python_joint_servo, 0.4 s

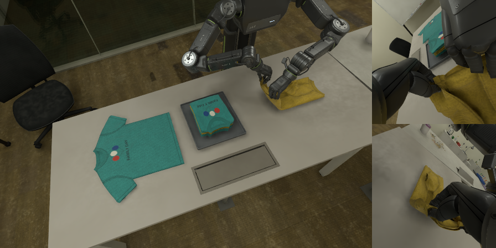R joints 34 53 -41 132 73 -71 -11, 383 -115 128, 2 2 -100, 31 95 2, 0, tips 12 30 105, 18 43 106, 4 43 105, -11 39 102, -23 40 92. L joints 74 12 -82 84 80 -55 -9, 497 -126 128, 0 -3 -100, -20 98 -3, 0, tips 12 -31 105, 18 -43 106, 4 -43 107, -11 -39 103, -23 -40 92. Torso joints 668. Base. Camera 1070 -685 997, -55 9 -83, 31 95 -10
right.servo_j([0.591, 0.924, -0.719, 2.299, 1.266, -1.239, -0.198])
right.gripper.move(0.000)
right.move_thumb(0.012, 0.030, 0.105)
right.move_index(0.018, 0.043, 0.106)
right.move_middle(0.004, 0.043, 0.105)
right.move_ring(-0.011, 0.039, 0.102)
right.move_little(-0.023, 0.040, 0.092)
left.servo_j([1.288, 0.204, -1.424, 1.470, 1.388, -0.959, -0.155])
left.gripper.move(0.000)
left.move_thumb(0.012, -0.031, 0.105)
left.move_index(0.018, -0.043, 0.106)
left.move_middle(0.004, -0.043, 0.107)
left.move_ring(-0.011, -0.039, 0.103)
left.move_little(-0.023, -0.040, 0.092)
torso.move(0.668)
base.move(0.000, 0.000, 0.000)

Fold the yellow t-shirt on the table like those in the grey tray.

right.servo_j([0.984, 0.721, -1.009, 2.276, 1.219, -1.379, 0.105])
right.move_thumb(0.018, 0.068, 0.082)
right.move_index(0.016, 0.022, 0.095)
right.move_middle(0.004, 0.032, 0.099)
right.move_ring(-0.010, 0.038, 0.102)
right.move_little(-0.023, 0.041, 0.092)
left.servo_j([1.264, 0.433, -1.296, 1.648, 1.505, -0.983, -0.247])
left.move_thumb(0.018, -0.068, 0.083)
left.move_index(0.016, -0.021, 0.094)
left.move_middle(0.005, -0.030, 0.099)
left.move_ring(-0.010, -0.038, 0.103)
left.move_little(-0.024, -0.040, 0.092)
